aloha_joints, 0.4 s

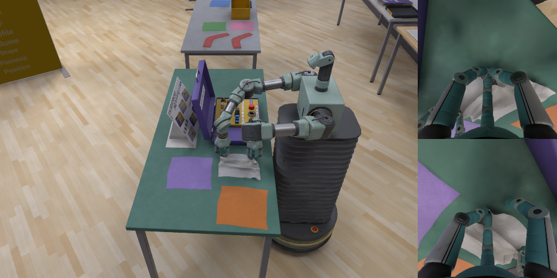R joints 89 -5 -110 62 -105 84 27, 537 81 16, -1 2 -100, -97 -26 0, 23, tips 0 -7 148, 37 21 146, -7 5 148. L joints 101 21 -126 128 -124 70 -120, 357 92 16, 3 1 -100, -88 47 -2, 5, tips 0 12 147, 9 -4 148, -9 -5 147. Torso joints 332. Base. Camera 475 1465 1354, 8 -75 -66, -100 -7 -4
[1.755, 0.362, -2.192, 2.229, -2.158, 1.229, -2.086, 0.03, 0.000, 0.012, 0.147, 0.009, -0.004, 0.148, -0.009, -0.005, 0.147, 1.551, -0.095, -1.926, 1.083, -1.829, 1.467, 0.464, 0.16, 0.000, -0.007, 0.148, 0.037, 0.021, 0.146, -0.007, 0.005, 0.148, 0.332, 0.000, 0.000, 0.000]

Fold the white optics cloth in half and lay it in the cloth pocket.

[1.754, 0.363, -2.196, 2.228, -2.161, 1.230, -2.086, 0.00, 0.000, 0.000, 0.141, -0.010, 0.006, 0.137, 0.007, 0.003, 0.137, 1.544, -0.098, -1.927, 1.080, -1.825, 1.469, 0.461, 0.11, 0.000, 0.017, 0.133, 0.010, 0.006, 0.136, 0.019, -0.011, 0.126, 0.331, 0.000, 0.000, 0.000]
